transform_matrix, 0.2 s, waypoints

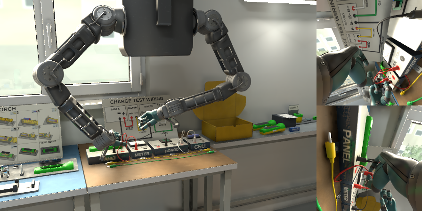R -58 -160 84, -35 85 -40, -94 -33 12, 1, tips 18 35 106, 19 56 108, 7 45 63, -10 43 55. L -65 -81 148, -5 -85 -52, 100 -5 0, 13, tips 17 -27 107, 17 -67 108, 7 -43 74, -10 -40 66. Base. Camera 1320 -423 543, -93 30 -19, 31 95 -2
right matrix: 0.032 -0.938 -0.345 -0.058 -0.415 -0.327 0.849 -0.160 -0.909 0.116 -0.399 0.084; gripper: 0.001; thumb: 0.018 0.035 0.106; index: 0.019 0.056 0.108; middle: 0.007 0.045 0.063; ring: -0.010 0.043 0.055
left matrix: 0.025 0.999 -0.048 -0.065 0.522 -0.054 -0.851 -0.081 -0.853 -0.004 -0.522 0.148; gripper: 0.013; thumb: 0.017 -0.027 0.107; index: 0.017 -0.067 0.108; middle: 0.007 -0.043 0.074; ring: -0.010 -0.040 0.066
base: 0.000 0.000 0.000

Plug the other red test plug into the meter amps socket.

right matrix: 0.033 -0.938 -0.344 -0.058 -0.416 -0.326 0.849 -0.160 -0.909 0.115 -0.401 0.082; gripper: 0.000; thumb: 0.019 0.044 0.101; index: 0.021 0.046 0.102; ring: -0.010 0.043 0.056
left matrix: 0.019 0.999 -0.041 -0.066 0.521 -0.045 -0.853 -0.082 -0.854 -0.005 -0.521 0.148; index: 0.018 -0.067 0.108
